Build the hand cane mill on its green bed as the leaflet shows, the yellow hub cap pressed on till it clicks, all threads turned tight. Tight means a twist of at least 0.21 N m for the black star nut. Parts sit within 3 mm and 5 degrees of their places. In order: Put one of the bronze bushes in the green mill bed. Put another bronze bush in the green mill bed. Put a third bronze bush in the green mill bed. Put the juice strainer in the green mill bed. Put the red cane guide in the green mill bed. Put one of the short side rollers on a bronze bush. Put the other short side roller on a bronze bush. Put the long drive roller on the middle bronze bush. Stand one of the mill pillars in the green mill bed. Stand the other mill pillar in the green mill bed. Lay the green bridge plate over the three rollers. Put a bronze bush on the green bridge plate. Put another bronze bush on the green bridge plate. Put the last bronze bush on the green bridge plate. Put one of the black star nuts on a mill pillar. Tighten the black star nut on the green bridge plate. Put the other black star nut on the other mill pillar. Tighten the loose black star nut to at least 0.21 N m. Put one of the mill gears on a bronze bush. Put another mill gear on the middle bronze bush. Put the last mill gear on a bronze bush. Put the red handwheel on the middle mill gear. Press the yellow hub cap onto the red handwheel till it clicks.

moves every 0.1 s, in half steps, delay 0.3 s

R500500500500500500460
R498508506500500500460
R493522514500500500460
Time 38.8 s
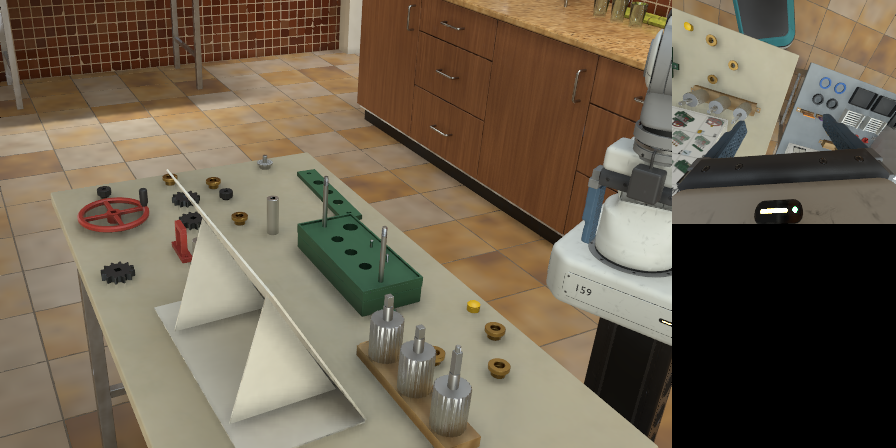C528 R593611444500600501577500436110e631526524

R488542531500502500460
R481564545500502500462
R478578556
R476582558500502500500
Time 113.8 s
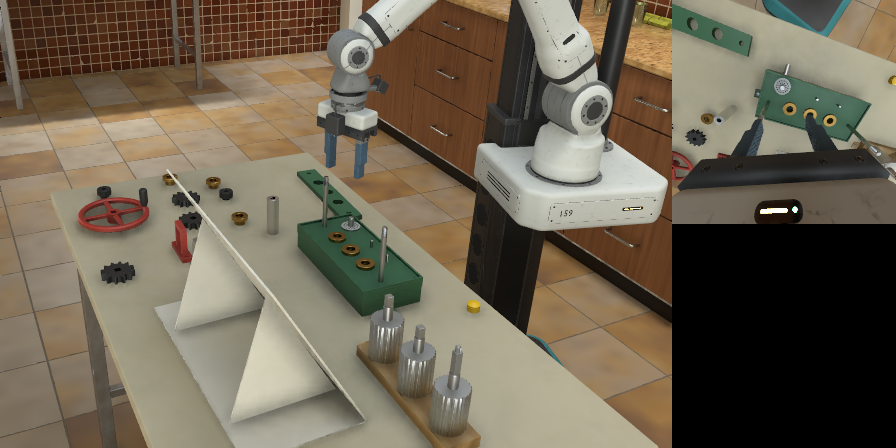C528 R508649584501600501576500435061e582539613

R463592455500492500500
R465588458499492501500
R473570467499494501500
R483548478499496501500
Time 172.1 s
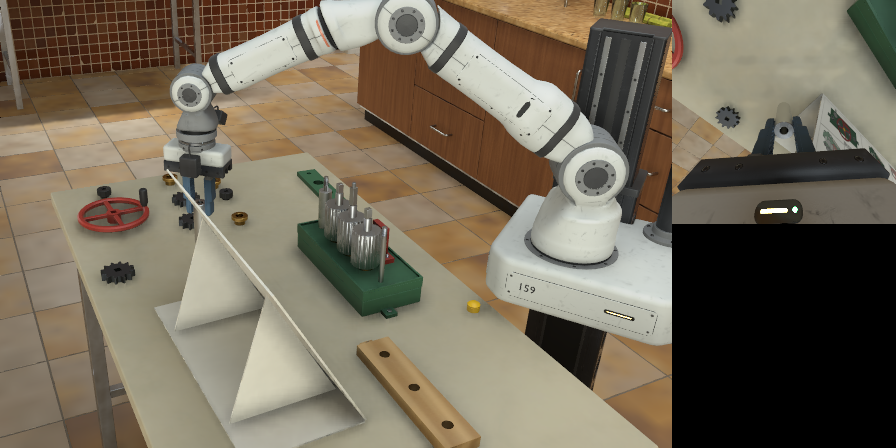C528 R445657558501600500597499477025e530567553

R598454479500494500500
R608474476500494498500
R610484476500494498500
R610488476498494498500
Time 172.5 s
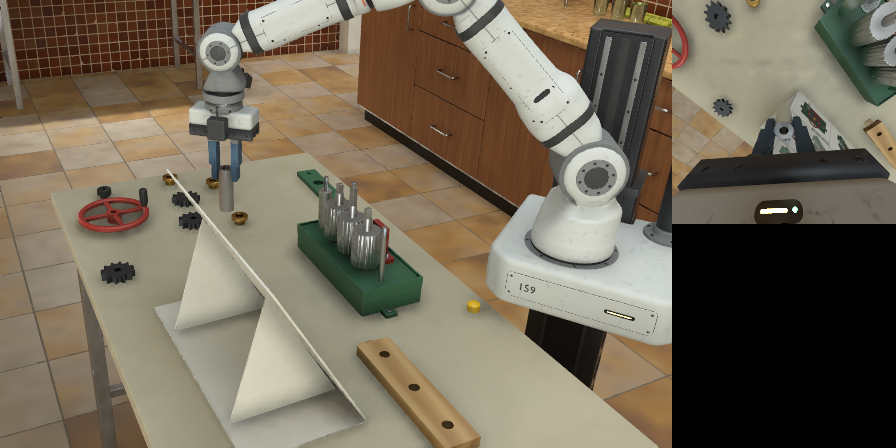C528 R459640555501600500598500480025e544551551

R610488476498492498500
R612488475500492500500
R612490475500494500500
R612490477500494498500
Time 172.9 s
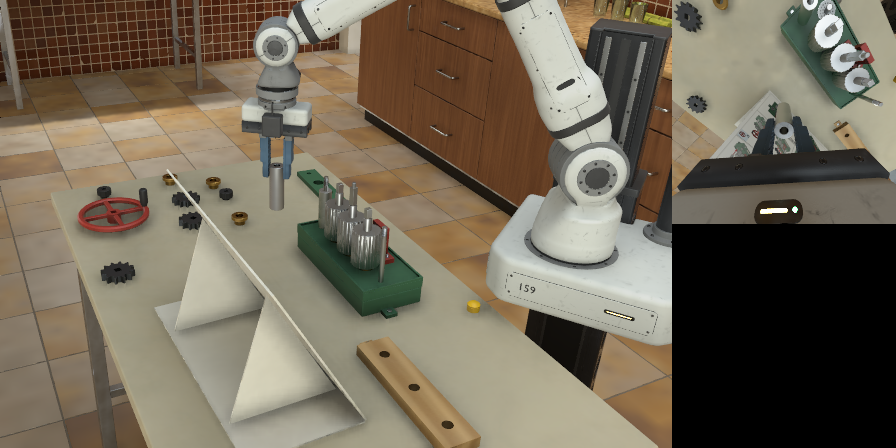C528 R482637550501600500599499485025e562537548

R610490476500494498500
R608490476500494498500
R602494477500494498500
R579502484498494498500
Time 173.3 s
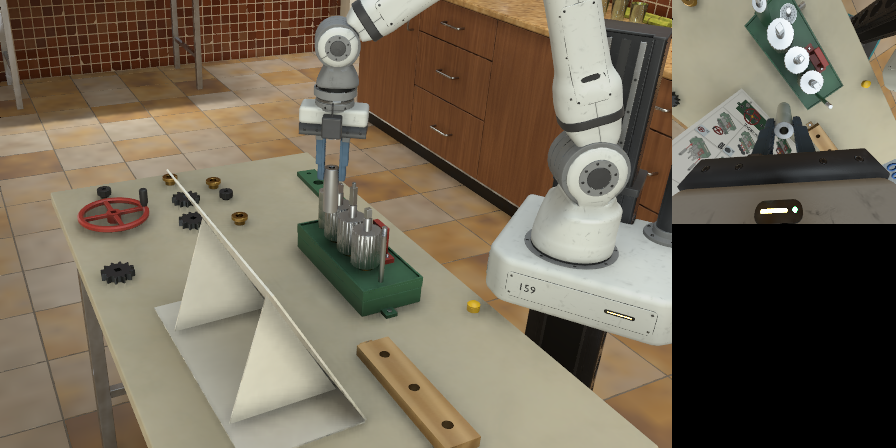C528 R506634545501600500600499490025e583528547

R552508489
R525508493
R506502497500500500500
R500500500
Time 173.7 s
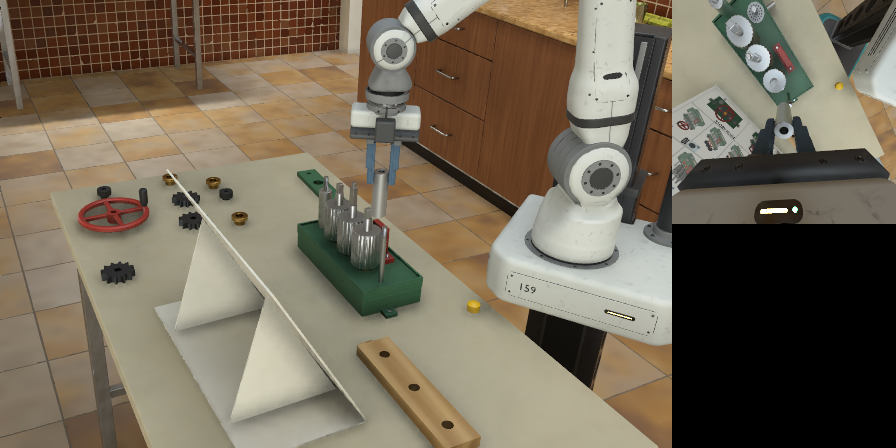C528 R525634541501600500600499494025e601524547

hold
R500502500
R498512500
R498524500
R498528500
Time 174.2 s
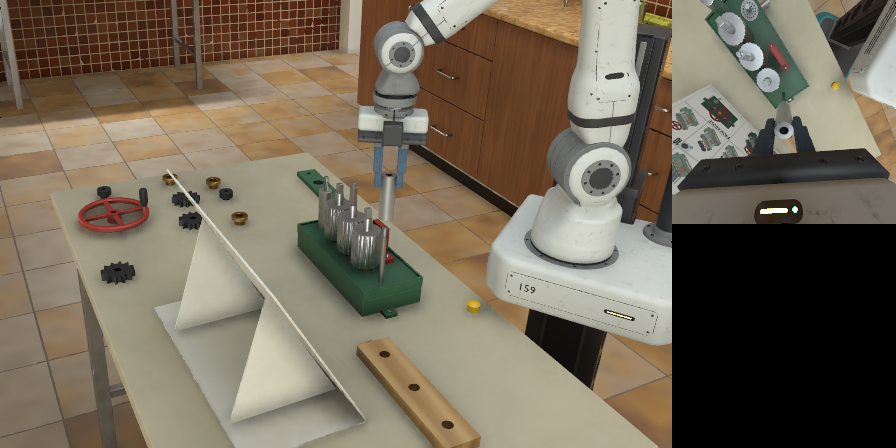C528 R527635540501600500600499494025e604524547

R500524500
R502520500
R500520500
R500516500
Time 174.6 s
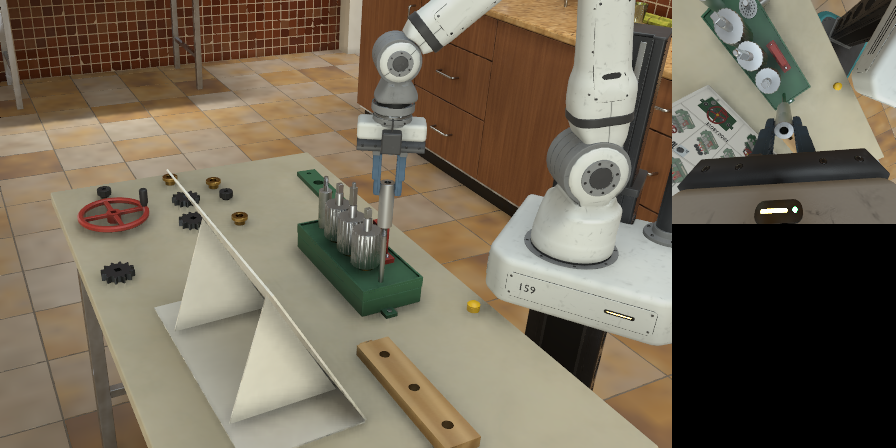C528 R527639540501600500600499494025e601524546

R500512500
R500506500
hold
hold
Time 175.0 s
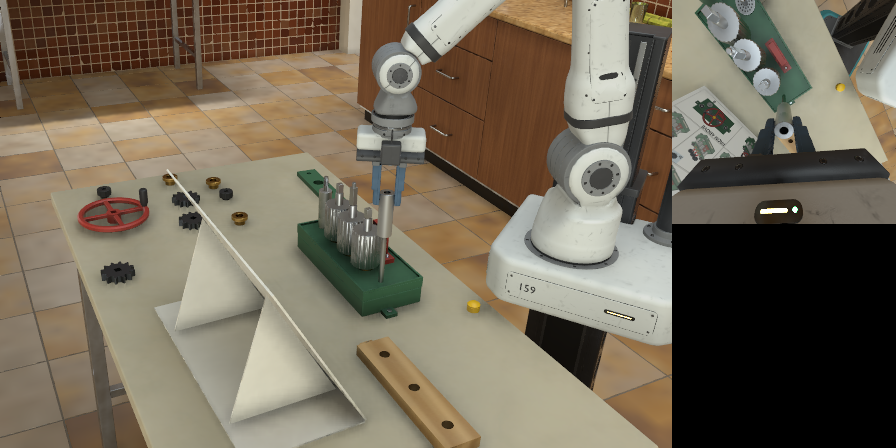C528 R527643540501600500600499494025e598525546

R500514500
R500532500
R500546500
R500552500
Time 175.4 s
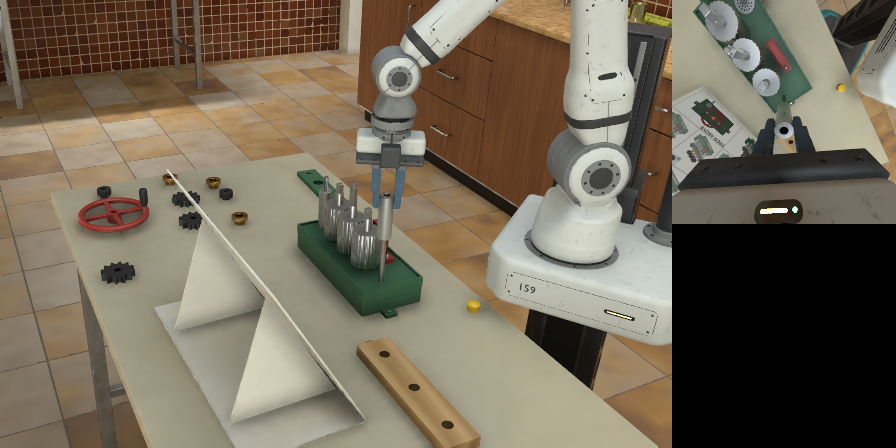C528 R527644540501600500600499494025e597525546

R500554502
R500554500
R500550500
R500544500
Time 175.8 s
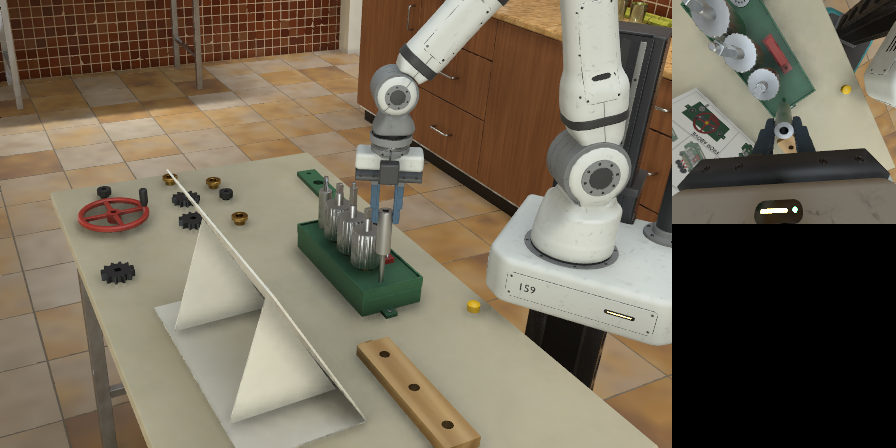C528 R527653540501600500600499494025e590526545

R500534500
R500522500
R500510500
hold
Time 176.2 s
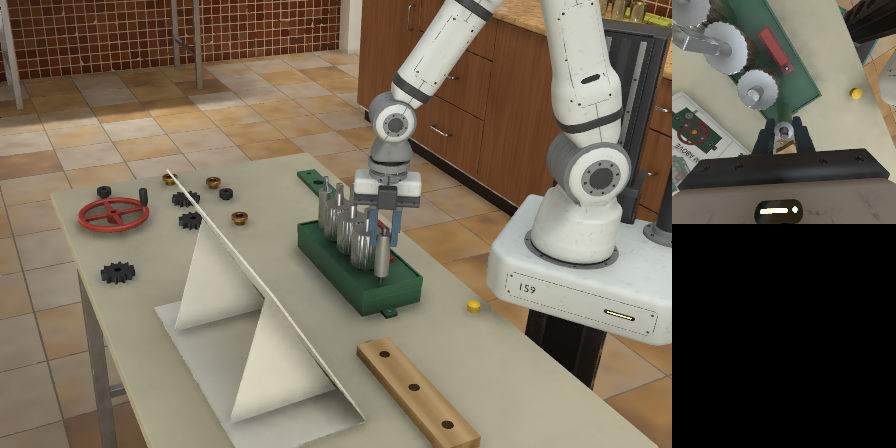C528 R527664540501600500600499494025e580529545

hold
R500500502500500500510
R500500502500500500509
hold
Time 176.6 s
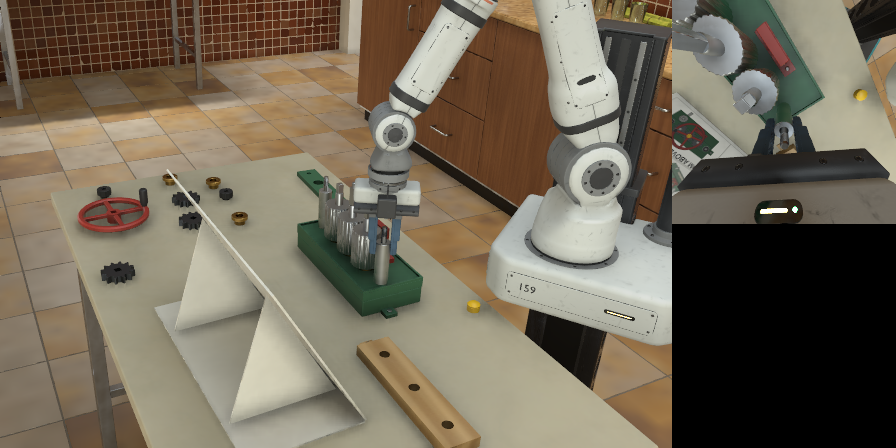C528 R527667540501600500600499494025e577530544

hold
hold
hold
hold
hold
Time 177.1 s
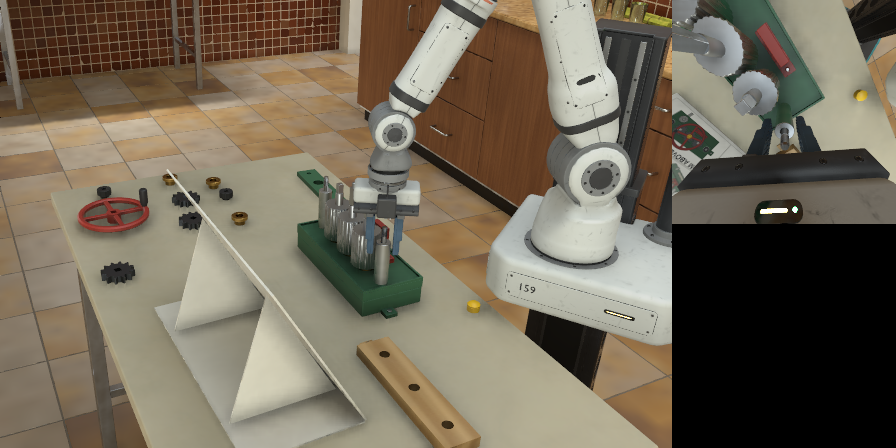C528 R527667540501600500600499494034e577530544

R500482498500500500531
R500460500
R500430502
R499412510
R494408531500496500500
R488416557500492500500
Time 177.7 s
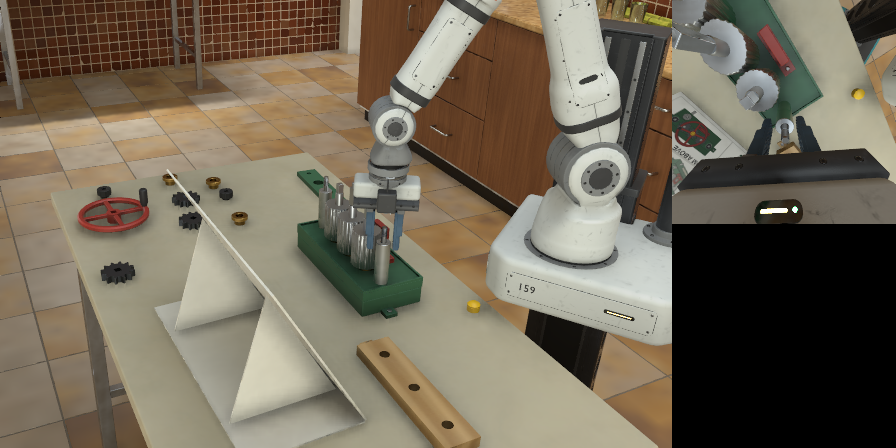C528 R527661540501600500600499494040e585528545

R481436580500490500500
R479456594502488498500
R478476602502488498500
R478492606500488500500
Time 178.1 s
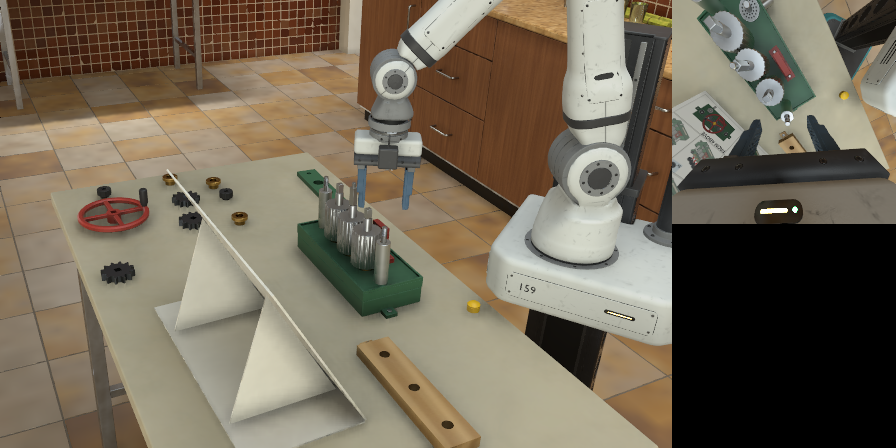C528 R525645546501600500600499497065e596525547

R478508608500486500500
R476518608502486500500
R476528606502488500500
R476534604502488500500
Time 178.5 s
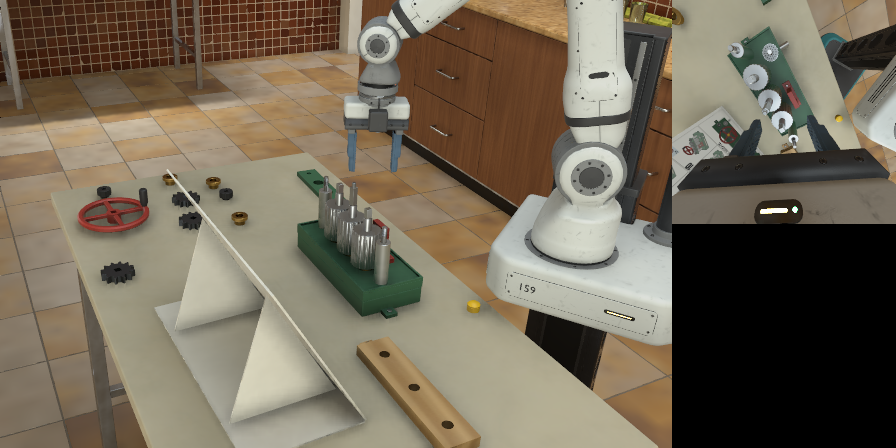C528 R521638567501600499600499506065e595525551

R478542602502486500500
R479546600502486500500
R479554596502488500500
R479560594502490500500
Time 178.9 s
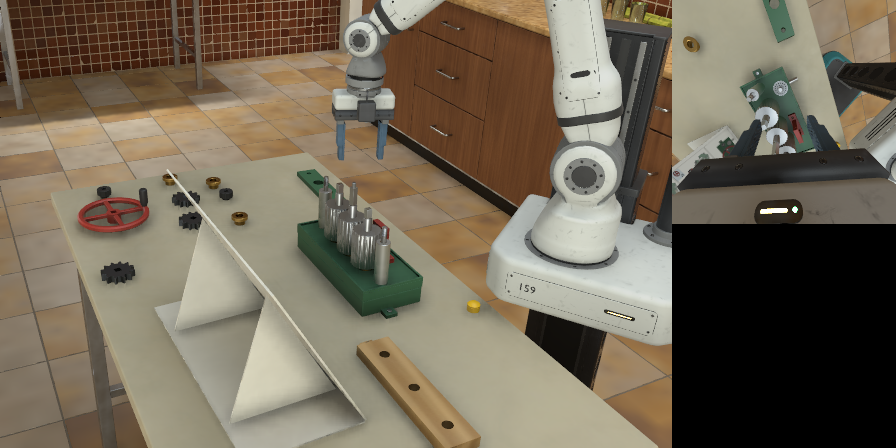C528 R516643589501600499599499515065e584528560

R480564592502490500500
R480564590502488500500
R480564590500488500500
R480566590500490500500
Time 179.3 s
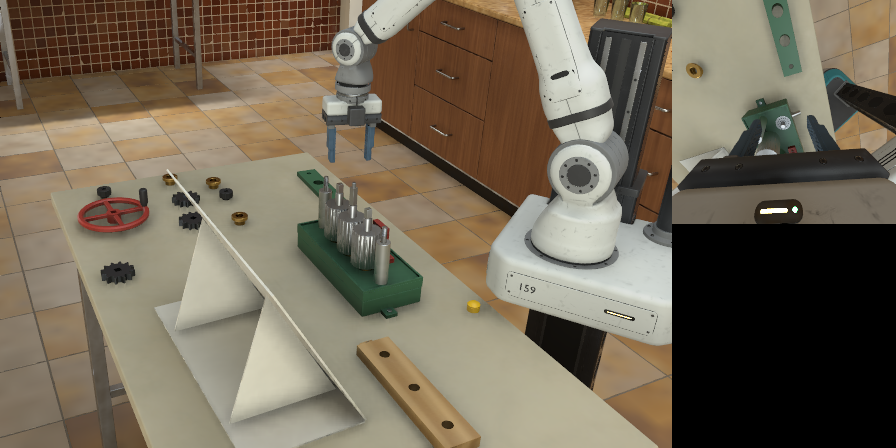C528 R512654609501600499597499524065e572535572

R480566590502490500500
R480564588502488500500
R480562586502488502500
R483560582502490502500
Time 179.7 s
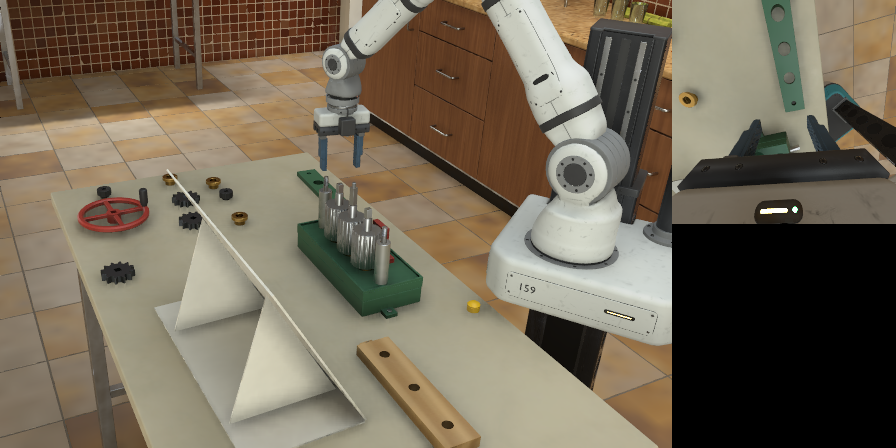C528 R508667629501600498595499532065e562546586

R486548563502492500500
R490534543
R495518520
R499506506
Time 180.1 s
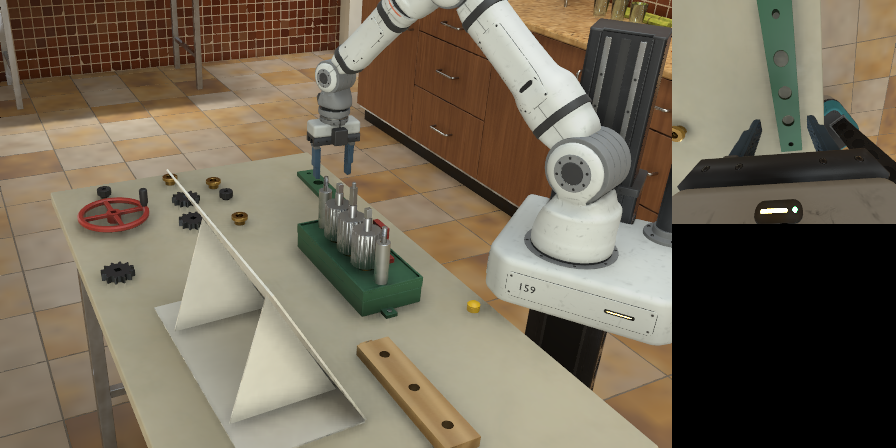C528 R504679647501600499592500539065e555560599

hold
hold
R500512500
R500526500
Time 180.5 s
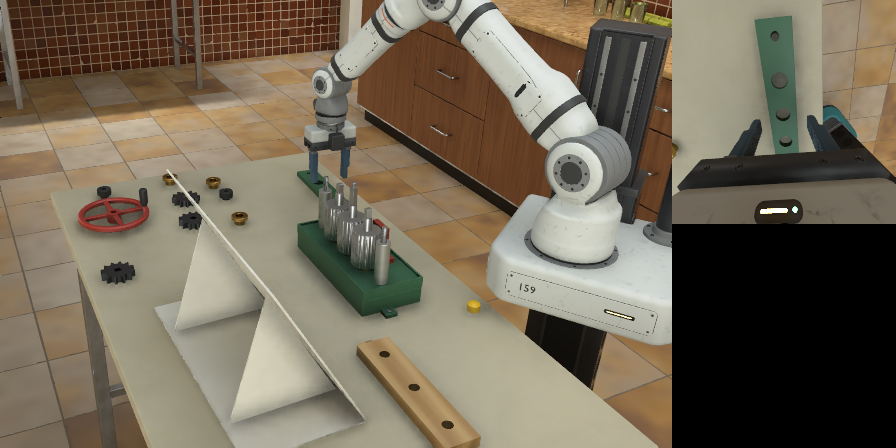C528 R503684652501600499591499541065e553565603

R498540500
R498544500
R500536498
R500524498
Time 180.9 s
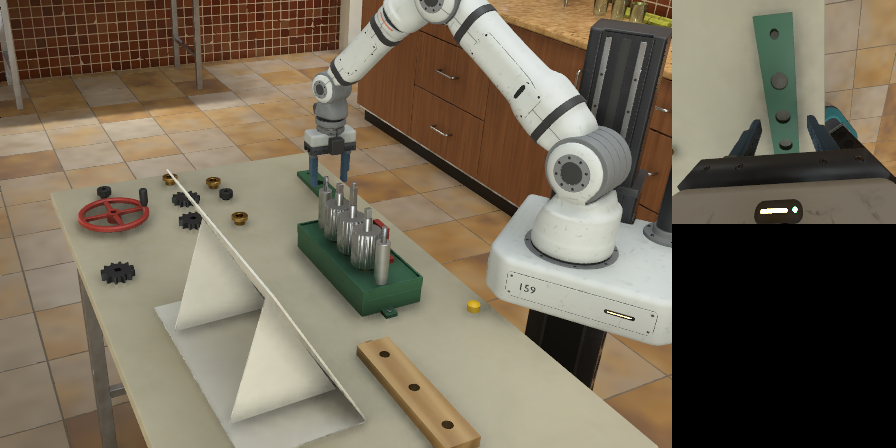C528 R503687653501600500591499541065e553566604

R500512500
R500504500
hold
hold
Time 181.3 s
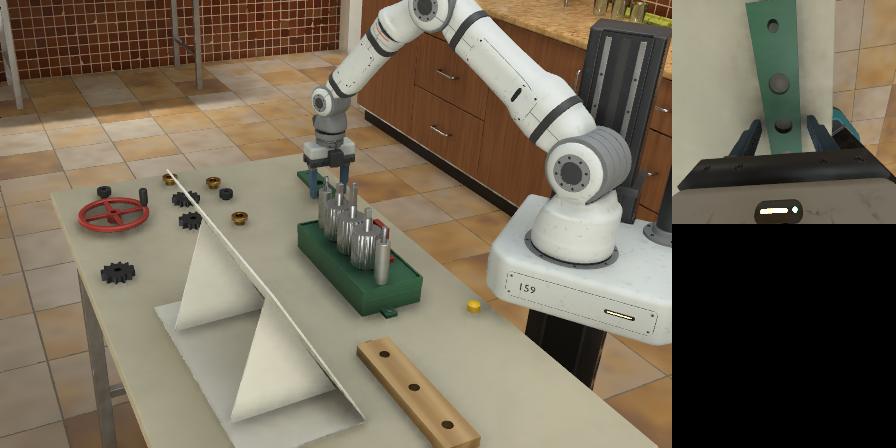C528 R503694652501600499591499541065e551570606

R500500500500498500460
R500500500500498500460
R500500500500500500460
R500500500500500500460
R500500500500500500460
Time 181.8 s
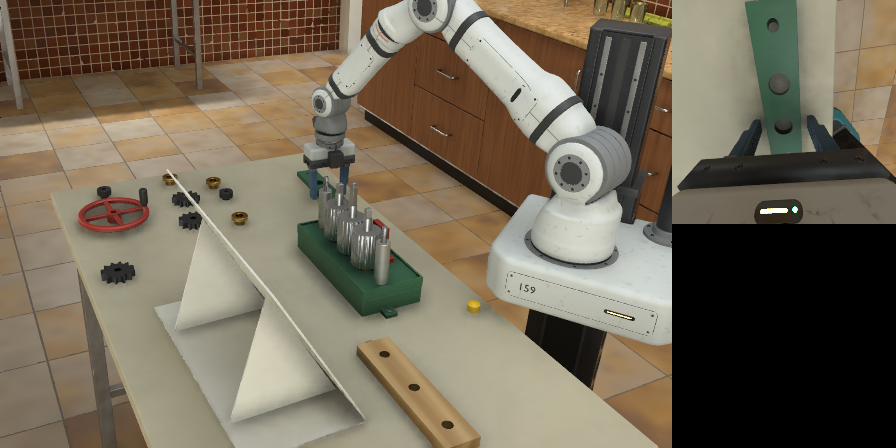C528 R503695652501600500591499541064e550571606

R500500500500500500490
R500500500500500500490
R500500500500500500490
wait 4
R500482498
R501460492
R503426476
